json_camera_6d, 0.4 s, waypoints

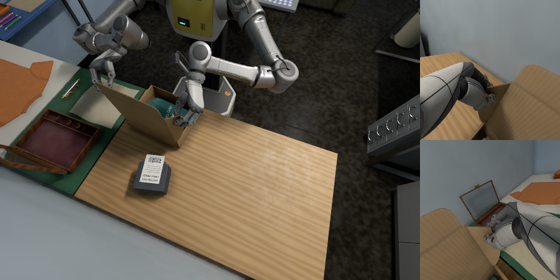R -394 -191 727, 8 96 26, -99 10 -6, 0, tips 18 46 133, 25 59 134, 7 62 135, -11 60 131. L -119 -70 675, -65 64 41, -53 -77 36, 0, tips 18 -47 133, 24 -60 135, 6 -61 135, -11 -63 131. Base. Camera 812, 1 -43 -90
{"right": {"position": [-0.394, -0.191, 0.727], "rotation": [0.083, 0.253, -0.964, -0.993, 0.102, -0.059], "gripper": 0.000, "thumb": [0.018, 0.046, 0.133], "index": [0.025, 0.059, 0.134], "middle": [0.007, 0.062, 0.135], "ring": [-0.011, 0.060, 0.131]}, "left": {"position": [-0.119, -0.070, 0.675], "rotation": [-0.543, -0.019, -0.840, -0.530, -0.768, 0.360], "gripper": 0.000, "thumb": [0.018, -0.047, 0.133], "index": [0.024, -0.060, 0.135], "middle": [0.006, -0.061, 0.135], "ring": [-0.011, -0.063, 0.131]}, "base": [0.000, 0.000, 0.000]}

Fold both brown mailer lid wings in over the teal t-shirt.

{"right": {"position": [-0.391, -0.185, 0.723], "rotation": [0.070, 0.249, -0.966, -0.994, 0.096, -0.047], "gripper": 0.000, "thumb": [0.018, 0.058, 0.128], "index": [0.024, 0.052, 0.132], "middle": [0.005, 0.052, 0.130], "ring": [-0.011, 0.058, 0.130]}, "left": {"position": [-0.121, -0.071, 0.675], "rotation": [-0.534, -0.004, -0.846, -0.553, -0.755, 0.353], "gripper": 0.000, "thumb": [0.017, -0.061, 0.127], "index": [0.022, -0.048, 0.130], "middle": [0.006, -0.055, 0.132], "ring": [-0.012, -0.062, 0.131]}, "base": [0.000, 0.000, 0.000]}
